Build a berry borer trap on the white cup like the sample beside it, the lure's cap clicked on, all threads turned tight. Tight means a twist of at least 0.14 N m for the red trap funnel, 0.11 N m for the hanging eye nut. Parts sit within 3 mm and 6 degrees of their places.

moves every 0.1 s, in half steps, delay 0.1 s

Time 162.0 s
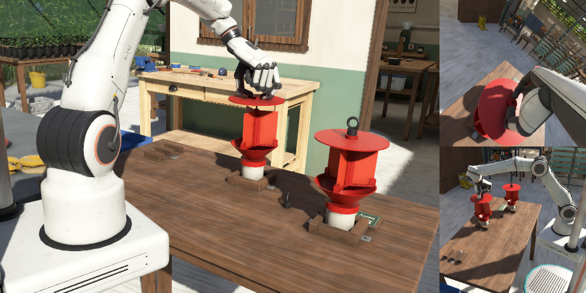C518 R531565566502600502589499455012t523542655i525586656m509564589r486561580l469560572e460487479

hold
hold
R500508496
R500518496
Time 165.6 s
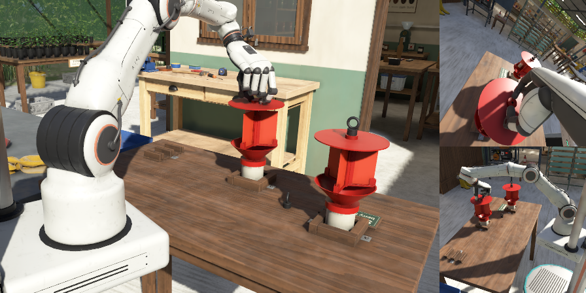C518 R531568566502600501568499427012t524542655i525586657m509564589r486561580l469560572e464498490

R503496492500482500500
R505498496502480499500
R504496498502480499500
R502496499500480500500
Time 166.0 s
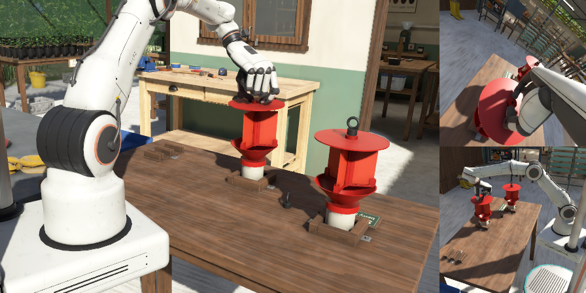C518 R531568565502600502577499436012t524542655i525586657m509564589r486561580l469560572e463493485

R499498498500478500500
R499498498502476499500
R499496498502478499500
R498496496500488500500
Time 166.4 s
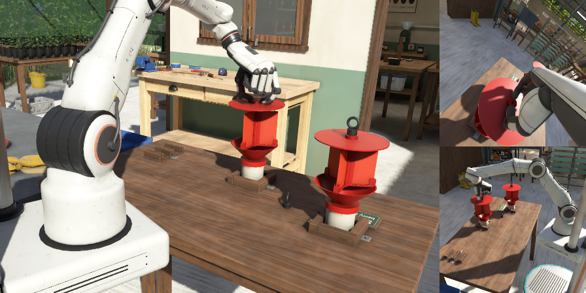C518 R531568566502600502587499450012t524542655i525586657m509564589r486561580l469560572e461489481

R498500496500496500500
R501502497
R501502497
hold
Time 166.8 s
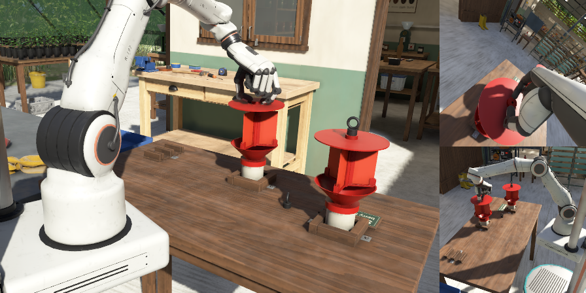C518 R531569566501600502590500456012t524542655i525586657m509564589r486561580l469560572e460487480

hold
Rt499507497i501493497
hold
R498500496
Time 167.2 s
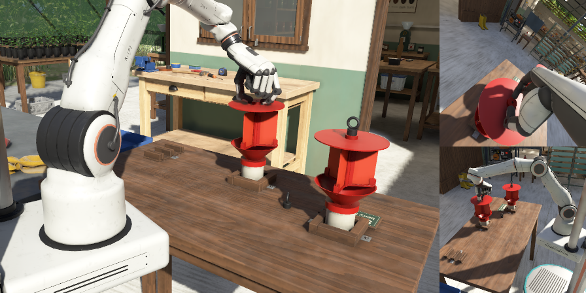C518 R531569566502600502590500455012t523542655i525586657m509564589r486561580l469560572e460488480

R498510496
R498520496
R499516498
hold
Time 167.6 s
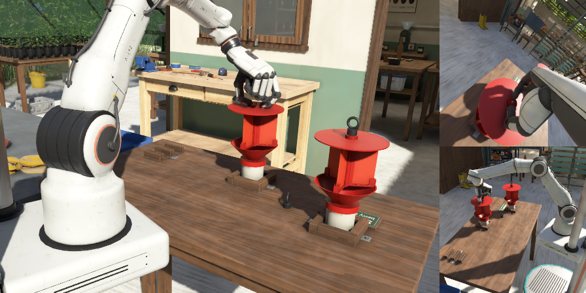C518 R531572566502600502590499455012t523542655i525586656m509564589r486561580l469560572e461488480

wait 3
Rt500503499i500497499
Rt500499500i500500501
R498500496500498500500i500501500
Rt500498500i500502500
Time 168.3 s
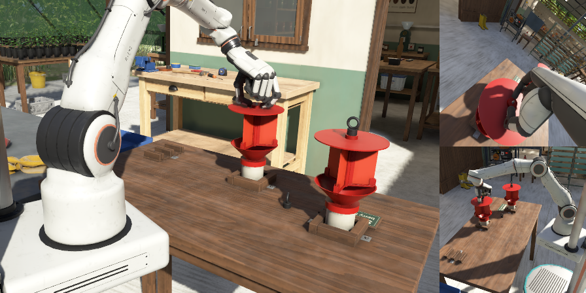C518 R531572566502600502590499456013t523541655i525587657m509564589r486561580l469560572e461488480

Rt500498500i500502500
R500498496t500496500i500503500
R500496496t499490502i498512500m500499507r500498505l500500503
R500492496t500490501i498514500m500497510l501497507
R498476496i498509500m500499512r500496506l500498505
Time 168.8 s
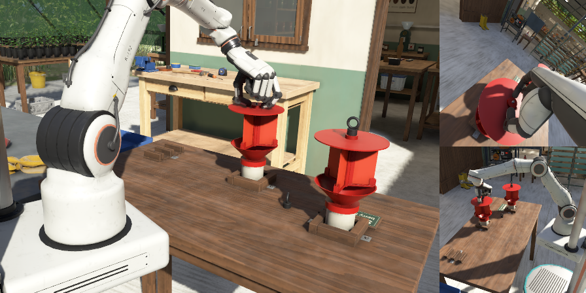C518 R531572566502600502590499456020t523537655i525592656m509563590r486560581l469560573e460488480

R498458496t501499499i500501500m500500508r500498507l501497507
R499450498t501503499m500501506r500499506l501499505
R501454497500502500500t500504499r500501505l501498504
R500472496t500503500r500500503l501500502
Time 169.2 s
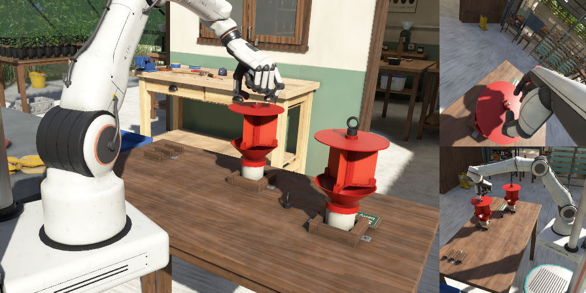C518 R531564566502600502590499456029t523531655i523600656m509562603r486557590l469556582e460487479

Rm500500501r500500503l500500502
hold
Rl500500501
hold
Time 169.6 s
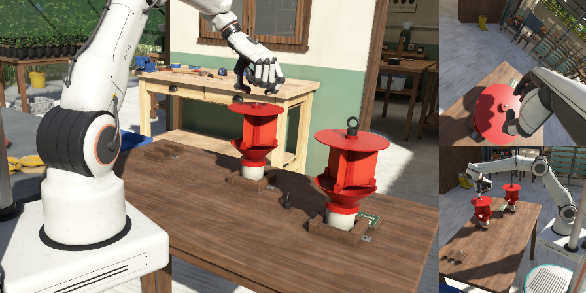C518 R531561566502600502590499455026t523534655i524599656m509562605r486557594l469556585e460487479

Rt501497505i500505508m499500506
Rt501484517i501521519m498502529
Rt500466521i506538520m498531559
Rt501457514i509539511m500576563
Rt499469504i507522503m502574540
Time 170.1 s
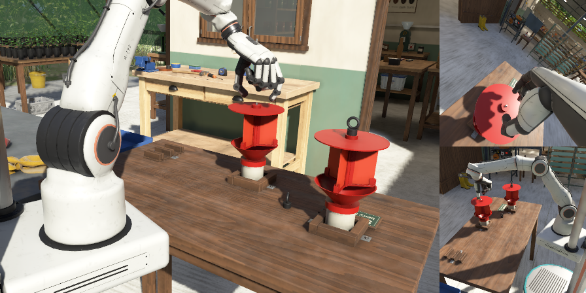C518 R531561566502600502590499455056t524517672i525623676m507566639r486557594l469556585e460487479

Rt498486499i505506500m502554512
Rt497495499i502503499m501523500
hold
hold
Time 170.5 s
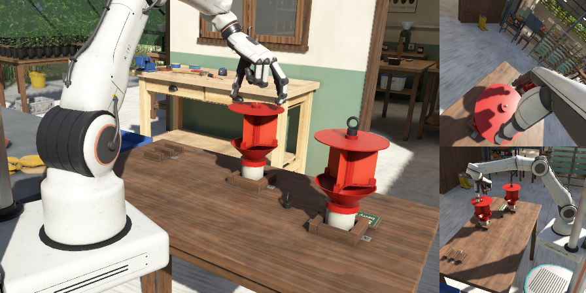C518 R531561566502600502590499455136t522486676i533646678m509646679r486557594l469556585e460487479

R502496495500498500500t500502500i501500500m500500499
R509484481500492500500t500511502i500491501m500494500
R518472461499482498500t500516501i500486501m500488500
R530470434497468499500t500515501i500487500m500488500
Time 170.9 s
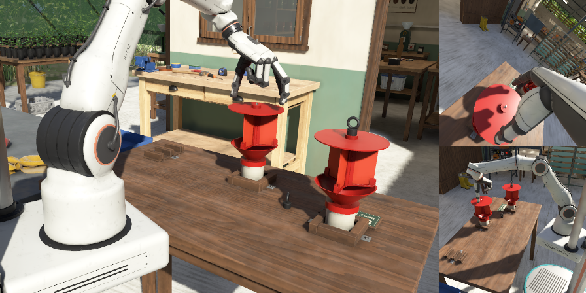C518 R532560564502600502591499458136t522489676i534645678m509647678r486557594l469556585e460485477

R541480414495456498500t500511500i500489500m500488500
R547506405495450498500t500511500i500489500m500488500
R545536408495452498500t500513500i500488500m500488500
R536568423497460497500t500512500i500489500m500488500
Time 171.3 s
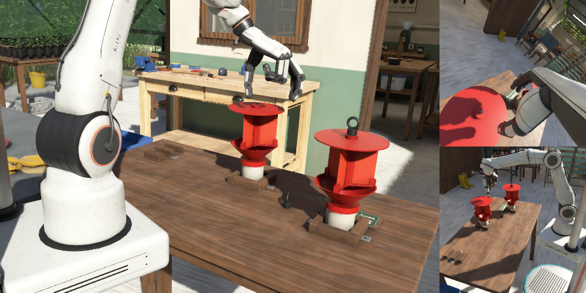C518 R541557548502600499599498488102t522506677i533628678m509631678r486557594l469556585e456475458

R527590438497470497500t500510500i500489500m500488500
R520606452497478497500t500509500i500488500m500488500
R518610461498482496500t500509500i500488500m500488500
R515610465501482497500t500509500i500488500m500488500
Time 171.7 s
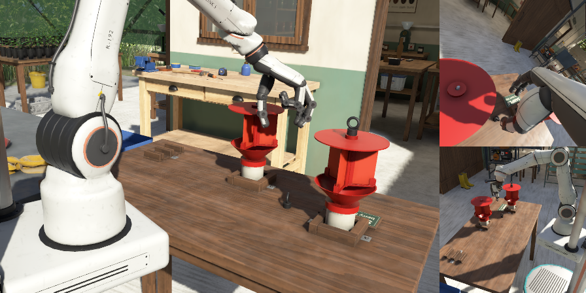C518 R548576534504600497599497513073t522520677i533613678m509615678r486557594l469556585e456473450

R515610465499482498500t500509500i500495500m500488500
R515604465498484496500t500502500i500495500m500495500
R513592470501486497500t500503500m500496500
R507570477501490497500t500500499i500499500m500499500
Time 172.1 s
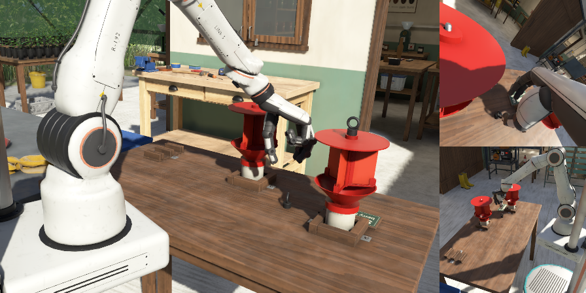C518 R552599527506600496596496526051t522530677i533602678m509602678r486557594l469556585e462475453

R503544483499494498500t500505499i500498499m500497499r500500498l501500498
R502522490t500501500i500499500m500499500r499500500l501500500
R500508496t500503500i500497500m500498500r500500499l500500499
Rt500506499i500497499m500497499r500501496l500501497
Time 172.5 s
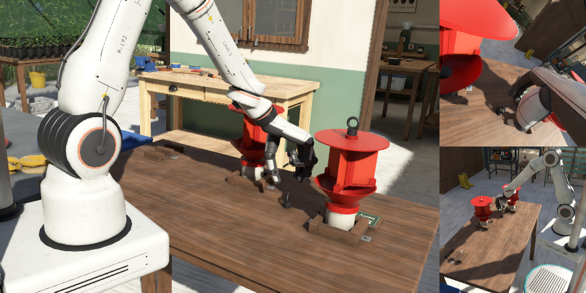C518 R553611524506600497595495532046t522533676i533599678m509599677r486557593l470556584e467477456

Rt500501500i500501500m500501500r500500501l500500501
hold
Rt500497501r500500503l500500502
hold
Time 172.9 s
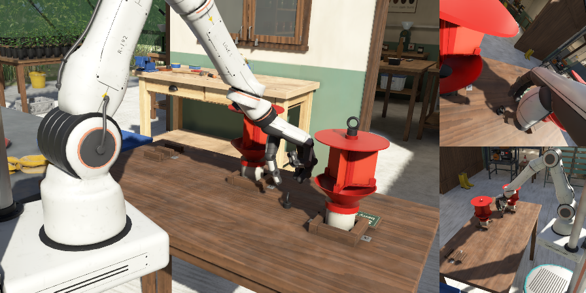C518 R553611524507600497595495531046t522533677i533600678m509600678r486557594l469556584e467477456

Rt500499500
R499502498l501500500
R490522498502498499500
R484546498
R487562499
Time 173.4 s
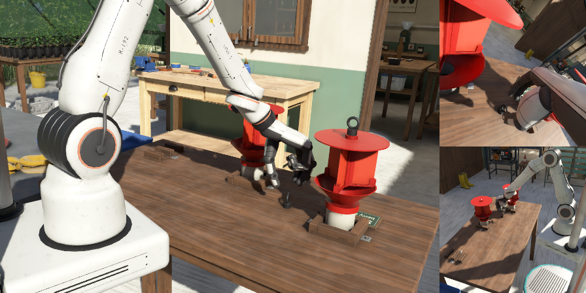C518 R552615523507600497595495532046t521533676i533600678m509600678r486557594l470556584e467478457

R494564501
R497552499
R499532498
R498514496
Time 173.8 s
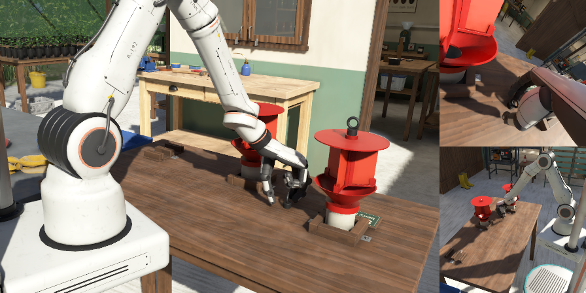C518 R551627524507600497595495532046t521533676i533600678m509600678r486557594l470556584e473482463

hold
R501502497
hold
hold
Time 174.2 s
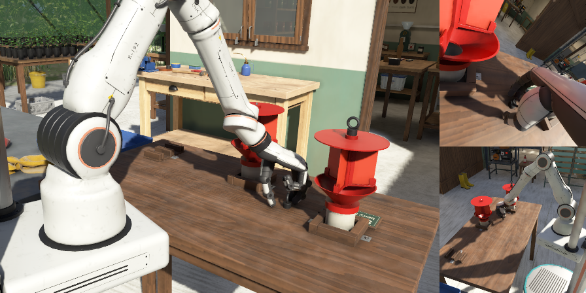C518 R551628524506600497595495532046t521533676i533600678m509600678r486557594l470556584e474483464

Rt500502500i500497500m500498500
Rt500504500i500495500m500495500
hold
Ri500495500m500495500
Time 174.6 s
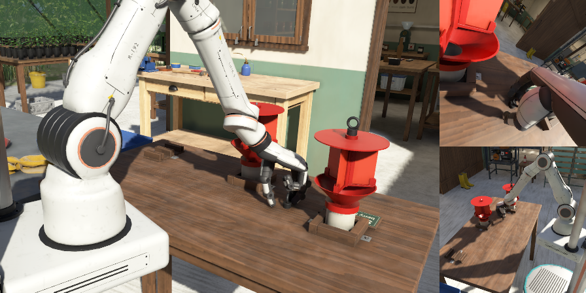C518 R551628524506600497595495532042t522533676i533596678m509597678r486557594l470556584e474483464

Rt500504500i500495500m500495500
Rt500504500i500495500m500495500
Rt500505500i500495500m500495500
Rt500505500i500495500m500495500
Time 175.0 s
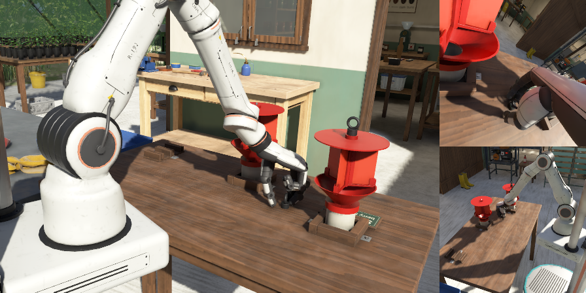C518 R551628524506600497595495532033t521535677i533590678m509590678r486557594l470556584e474483464

Rt500506500i500495500m500495500
Rt500506500i500495500m500495500
Rt500507500i500495500m500495500
Rt500507500i500495500m500495500
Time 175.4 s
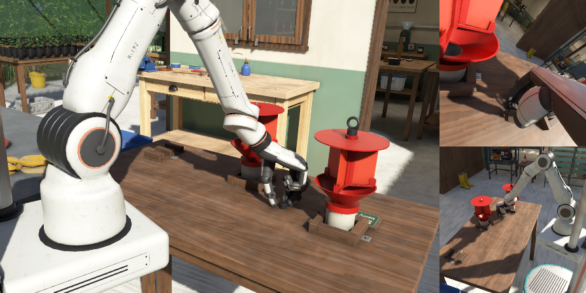C518 R551628524506600497595495532025t521538677i534584678m509585678r486557594l470556584e474483464

Rt500508499i500495500m500495500
Rt500509499i500495500m500495500
Rt500504499i500494500m500500499
Ri500494500m500501499
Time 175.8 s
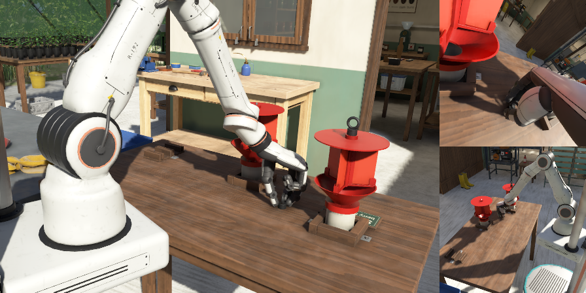C518 R551628524506600497595495532016t521542677i534577678m509581679r486557594l470556584e474483464

Rt501512497i499497498m500494497r500500498l500500499
Rt502521494i498494496m499489496r500500496l500500496
R499498498t502528491i498492495m499485494r500500496l501500496
R499480498t502525492i499494497r500500496l501501496
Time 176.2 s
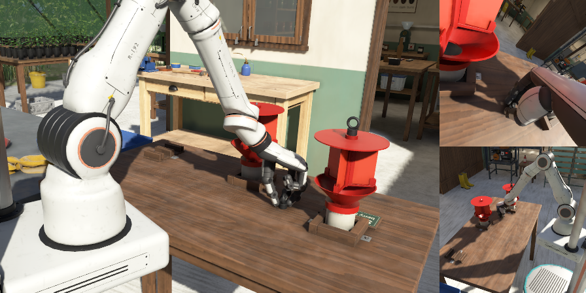C518 R551628524506600497595495532007t524548676i532569675m509582679r486557590l470556581e474483464

R499456498t499518494i500498499r500500496l501501496
R498428501t500509498i499498500m500498500r500500496
R494410507500498500500t501511497i499496499m500499500r500501496l500501497
R493394514t499495503i501502502m501503504r499500507l500498507
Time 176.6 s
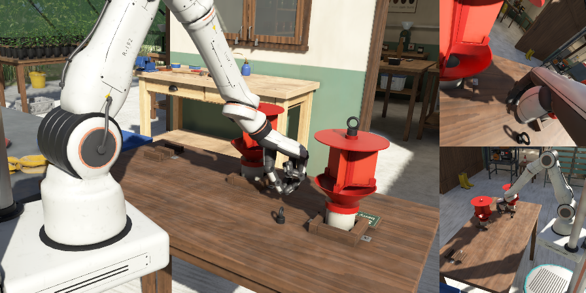C518 R551617524507600498594494532000t522558674i533572676m508570674r486557586l470557577e469480460

R490386517498496501500t499497503i501501502
R490400517t499499502
R493446510t500503501m500501501r500500502
R498488501t500505500
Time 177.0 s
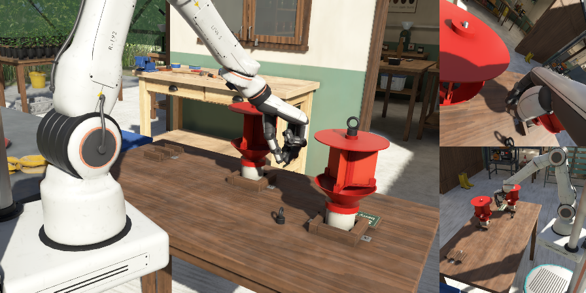C518 R549595528508600497594494534000t522556677i534573678m509573677r486557594l470555585e459474451

Rt501509497i499495498m499496498r500500498l500501499
Rt502518493i498491496m499491496r500500496l501500496
Rr500500496l501501496
R488498492500510500500t501512495i498496498m500496497l501500498
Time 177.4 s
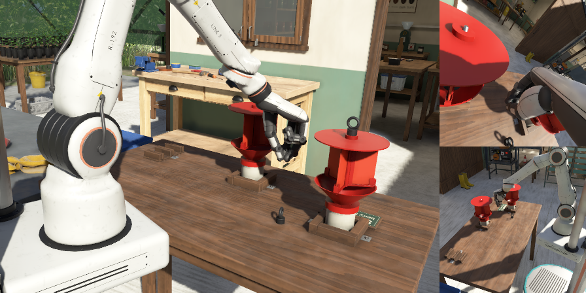C518 R549595528507600497594494534000t522560676i534572677m508571677r486557590l470556581e459473450

R470498482502526499500t500496499i501510501m500510500r500500501l501500501
R451498474502542499500t499477501i502518501m500523502r500500503l500500503
R440498463503558501500t499472502i502523502m500528503
R438500458503568501500i499519500m500519501r500500502l500500502
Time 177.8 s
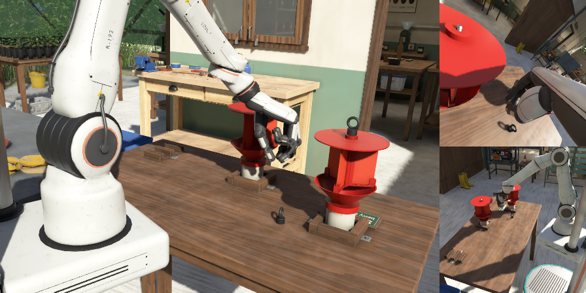C518 R541595524506600497599494510016t521548676i535584678m509587678r486557592l470556583e456473449

R444500453501570502500t500491500i498511499
R458502449501572502500i499505499
R471504445501572502500
R490514443501568502500
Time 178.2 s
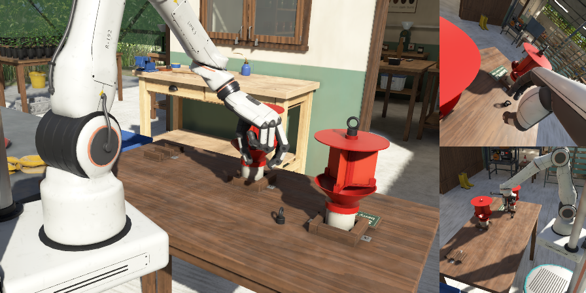C518 R531595513505600497590494458045t521533676i534600678m509600678r486557593l470556584e453472451

R513530440501566502500
R533548442499556503500
R548560450498540501500
R546554465498524501500
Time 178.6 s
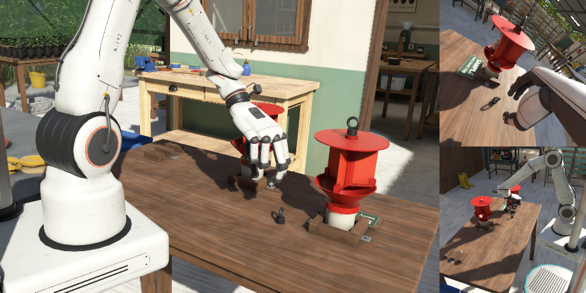C518 R535603501503600496563495422046t521533676i534600678m509600678r486557593l470556584e460476458

R534538478500512500500
R520522487499506498500
R508508492
R501500497
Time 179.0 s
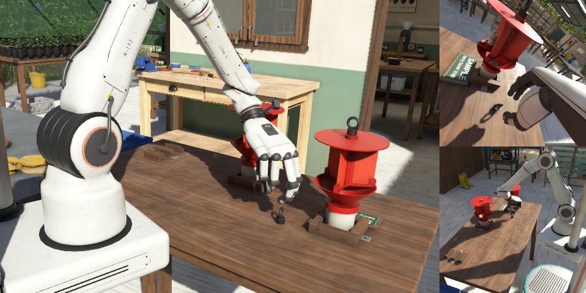C518 R541611497503600495555495417046t521533676i534600678m509600678r486557593l470556584e468481464

hold
hold
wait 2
R510512502
R518528507
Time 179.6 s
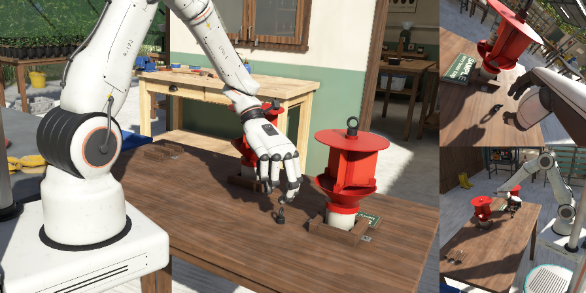C518 R542611497503600495555494417046t521533676i534600678m509600678r486557593l470556584e468481464

R518546507
R511556504502500499500
R503554501
R500540500
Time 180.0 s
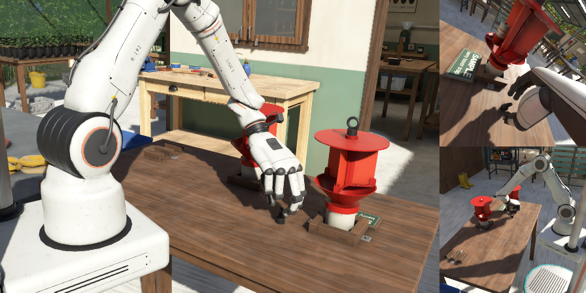C518 R545623499503600495555495417046t521533676i534600678m509600678r486557593l470556584e475487471

R499528498
R499518498
R499510498
hold
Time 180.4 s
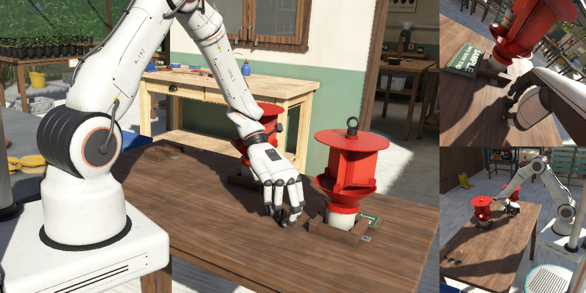C518 R545628499503600496555495417045t521533676i534600678m509600678r486557593l470556584e476489473

hold
Rt501499501
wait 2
Rt501505500i500496500m500494500
hold
Rt501506500i500495500m500494500
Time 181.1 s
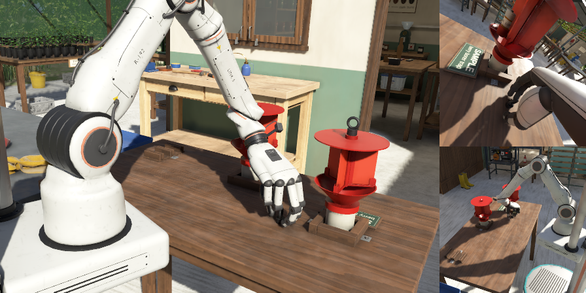C518 R545628499503600496555495417042t521535677i534598678m509597678r486557593l470556584e476489473

Rt500505500i500495500m500494500
Rt500505500m500494500
Rt500506500i500495500m500494500
Rt500506499i500495500m500494499
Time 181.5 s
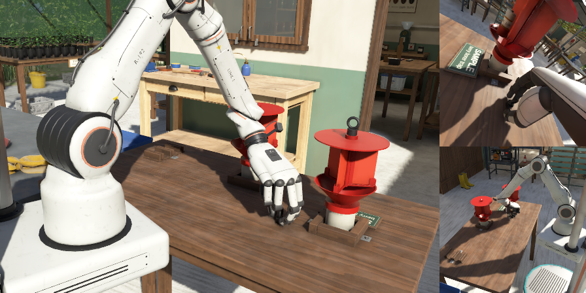C518 R545628500503600496555495417030t521539677i534592678m509589678r486557593l470556584e476489473

Rt500506499i500495500m500494499
Rt500506500i500495500m500495500
Rt500504500i500495500m500496500
Rt500499500i500495500m500501500
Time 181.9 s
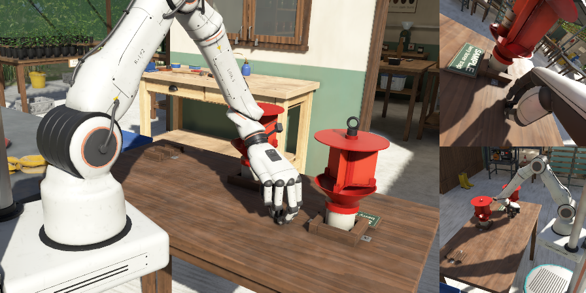C518 R545628499503600496555495417018t521545677i534585678m509583678r486557593l470556584e476489473

Ri500495500
Ri500495500
R498502496t501507499i499498499m500497499
Rt501517496i498495498m500492498r500501497l500500497
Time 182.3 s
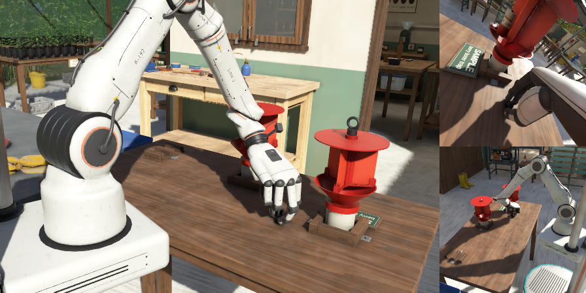C518 R545628499503600496555495417018t521544677i534581678m509584678r486557593l470556584e476489473

Rt503526492i498491496m500489495r500500496l501500496
R498490496t502525491i498489495m499489495r500500496l501501496
R498470496t502525492i498488495m499488495r500500496l501501496
R497444497r500500496
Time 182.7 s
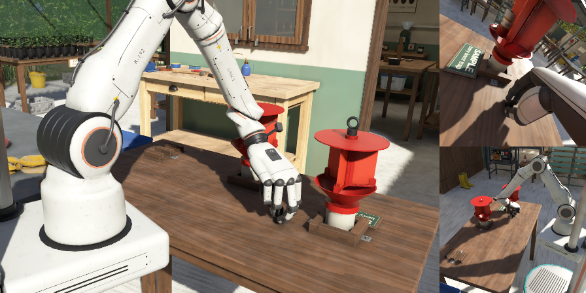C518 R545627499503600496555495417013t522548676i534582678m508582677r486557589l470556580e476489472

R489420496t502523493i497487496r500501496l501501497
R482400495r500501496l500501497
R476388495
R473384494r499501496l500501497
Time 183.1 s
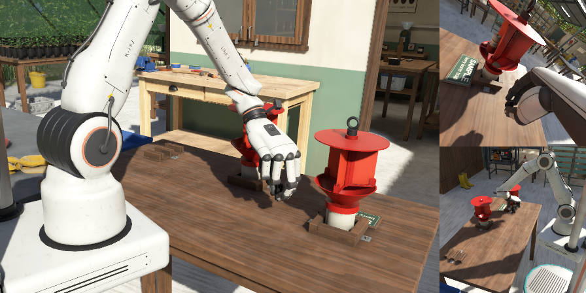C518 R542605499504600496555495417013t522548676i534582678m508582678r486558584l470558576e466479462

R473382494
R472380495
R472384495r500502498l500501498
R471382500498494501500
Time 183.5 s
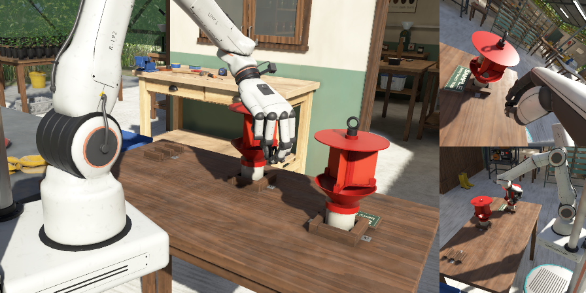C518 R536582498504600496555495417013t522548676i534582678m508581678r486558581l469558574e458474452

R471386508498484501500
R472404526498466501500r499502499
R476430545498444501500
R482458558498428501500
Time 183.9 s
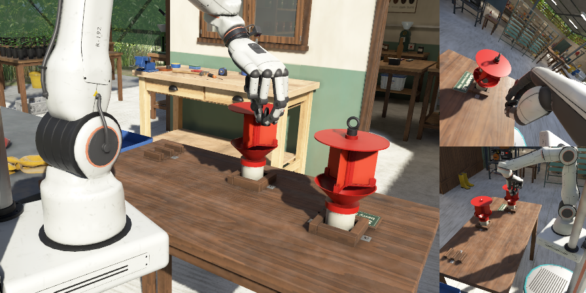C518 R530558504504600497575494434013t522548676i534582678m508581678r485561579l469559572e446469439

R485480561500424500500
R490490561500424500500
R491496563503424501500
R491498563503424501500
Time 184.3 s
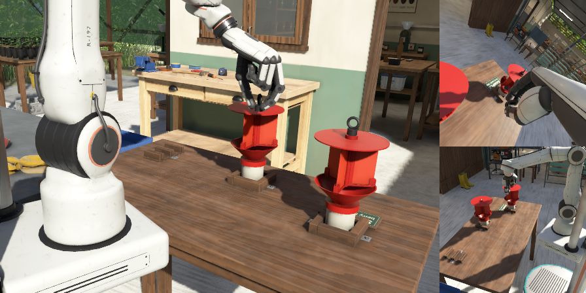C518 R527556518505600498599495487013t522548676i534582678m508581678r485561579l469559572e441469431

R492498561503424501500
R494498560504424500500
R495498557504428500500
R497500552504436500500
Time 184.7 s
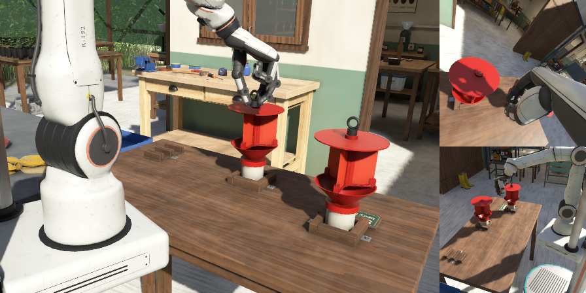C518 R526556530504600500593496536013t522548676i534582678m508581678r485561579l469559572e440469429

R501498546504446500500
R504498538504452500500
R506498534504458500500t501523492
R508498534504460500500
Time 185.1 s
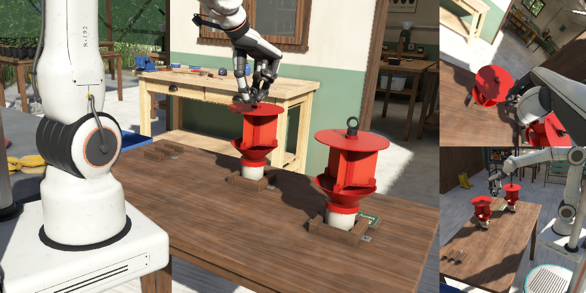C518 R525556540503600502571496570013t522548676i534582678m508581678r485561579l469559572e442469431

R510498533504462500500
R512500532503462501500
R511500535503458501500
R514500537503456501500
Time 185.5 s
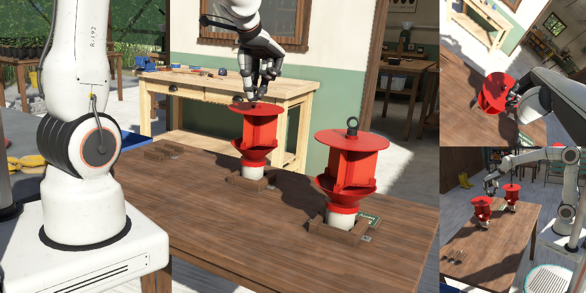C518 R527556548503600503547496588013t521548676i534582678m508582678r485561579l469559572e447469437

R518500540503452501500
R524500549503446501500
R531500554502440504500
R532500552502442504500
